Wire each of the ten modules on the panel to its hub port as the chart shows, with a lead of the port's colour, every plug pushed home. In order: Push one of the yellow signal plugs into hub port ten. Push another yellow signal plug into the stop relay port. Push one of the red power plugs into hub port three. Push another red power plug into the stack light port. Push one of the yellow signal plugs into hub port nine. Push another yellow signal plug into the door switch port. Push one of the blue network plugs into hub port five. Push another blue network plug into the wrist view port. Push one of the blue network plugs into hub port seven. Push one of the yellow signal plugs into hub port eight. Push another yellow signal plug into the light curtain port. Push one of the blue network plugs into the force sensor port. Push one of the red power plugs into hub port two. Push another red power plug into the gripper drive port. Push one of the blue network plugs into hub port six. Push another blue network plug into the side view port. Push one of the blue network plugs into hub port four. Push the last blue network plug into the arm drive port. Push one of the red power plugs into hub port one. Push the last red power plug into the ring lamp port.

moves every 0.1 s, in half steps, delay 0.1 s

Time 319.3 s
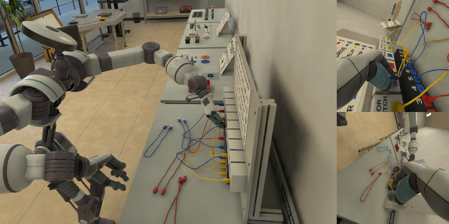C531 R449677424564576497512494599008t521538653i523579655m508554593e303628402 L558700550561578487504513599003t521458653i524426655m509444578e463638671

R491500446 L457478489502490501500t500503500i499497500m500500502e492474514
R494500469 L449486482502484501500t500504500i499495500m500504505e496498509
R498500484 L445494471502478501500t501503500m500500507e502522501
R501500492 L445504462503470499500t501502500m500502506e508538488
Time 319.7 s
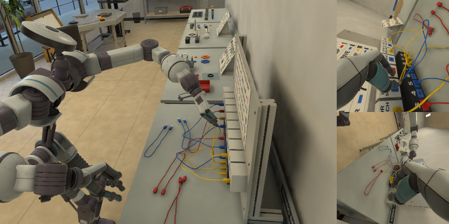C531 R448676414565576497512494599008t521538653i523579655m508554593e303628402 L549696547562578493496512599006t520461653i523423655m509447582e462635673

L443506455501466498500i500499500m500499508e512544473
L438512444501460498500e521548448
L429518433503454497500m500498504e531548420
L424524425505448498500m500500503e538542394
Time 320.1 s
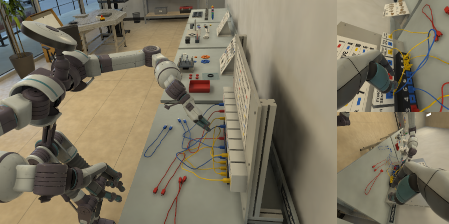C531 R448676413564576496512494599008t521538653i523579655m508554593e303628402 L536698538561578510470511595009t521463653i523421655m509446590e464643668

L422522424503446497500m500500502e537534372
L422522424505446498500e533528357
L423524426504446500500e525526345
L426524425506446501500e516516336
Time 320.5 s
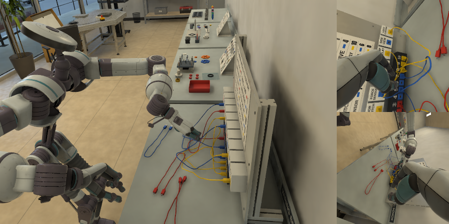C531 R448676413564576496513494599008t521538653i523579655m508554593e303628402 L520703523553578534436510576009t521463653i523421655m509446593e472651643

L426524425506446501500e505510331
L425528427506448501500e493518335
L426532430506448501500e479534342
L432536432505450502500e469542353
